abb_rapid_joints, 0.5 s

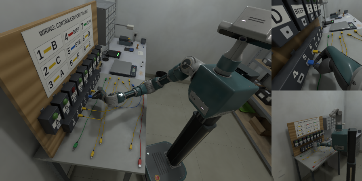R joints 22 29 -26 85 -25 -89 149, 603 -387 858, 72 -31 -62, -39 -92 0, 0, tips 14 40 123, 16 56 125, 7 46 63, -11 43 56, -22 42 51. Torso joints 731. Base. Camera 610 337 1562, -32 -69 -65, -94 30 15
MoveAbsJ [22.4,29.4,-26.3,85.1,-24.9,-89.4,149.3], vmax, fine, tool0;
g_MoveTo 0.0;
Set_thumb [14.1,40.2,123.2];
Set_index [16.1,56.2,125.0];
Set_middle [6.6,45.5,62.9];
Set_ring [-10.5,42.7,56.2];
Set_little [-22.0,41.7,51.1];
Set_torso [731.4];
Set_base [0.0,0.0,0.0];

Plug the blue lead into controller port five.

MoveAbsJ [22.3,30.3,-26.9,86.1,-24.2,-90.1,149.8], vmax, fine, tool0;
g_MoveTo 17.1;
Set_thumb [15.6,22.2,124.2];
Set_index [15.1,70.5,125.1];
Set_middle [6.6,43.7,73.1];
Set_ring [-10.3,41.2,62.5];
Set_little [-20.9,39.5,57.3];
Set_base [0.7,-0.2,0.2];
